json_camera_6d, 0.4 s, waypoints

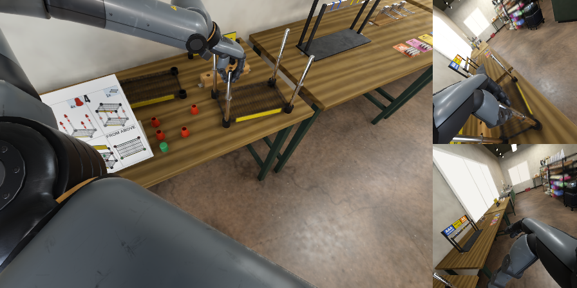R 500 8 268, -26 -40 88, 95 -26 16, 96, tips 17 -13 122, 29 106 123, 6 107 125, -18 107 121. L 43 -205 602, 0 51 86, -93 32 -19, 6, tips 16 -34 123, 24 -55 124, 6 -57 124, -14 -43 57. Base. Camera 642, 0 -53 -85
{"right": {"position": [0.500, 0.008, 0.268], "rotation": [-0.165, -0.877, -0.451, 0.953, -0.260, 0.158], "gripper": 0.096, "thumb": [0.017, -0.013, 0.122], "index": [0.029, 0.106, 0.123], "middle": [0.006, 0.107, 0.125], "ring": [-0.018, 0.107, 0.121]}, "left": {"position": [0.043, -0.205, 0.602], "rotation": [0.374, 0.796, -0.476, -0.927, 0.324, -0.188], "gripper": 0.006, "thumb": [0.016, -0.034, 0.123], "index": [0.024, -0.055, 0.124], "middle": [0.006, -0.057, 0.124], "ring": [-0.014, -0.043, 0.057]}, "base": [0.000, 0.000, 0.000]}

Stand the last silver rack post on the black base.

{"right": {"position": [0.502, 0.007, 0.270], "rotation": [-0.172, -0.874, -0.454, 0.948, -0.272, 0.164], "gripper": 0.096, "thumb": [0.017, -0.013, 0.122], "index": [0.029, 0.106, 0.124], "middle": [0.006, 0.107, 0.125], "ring": [-0.018, 0.107, 0.121]}, "left": {"position": [0.042, -0.204, 0.606], "rotation": [-0.201, 0.839, -0.506, -0.980, -0.172, 0.104], "gripper": 0.000, "thumb": [0.020, -0.058, 0.114], "index": [0.023, -0.042, 0.119], "middle": [0.006, -0.048, 0.119], "ring": [-0.013, -0.043, 0.057]}, "base": [-0.001, 0.000, 0.000]}
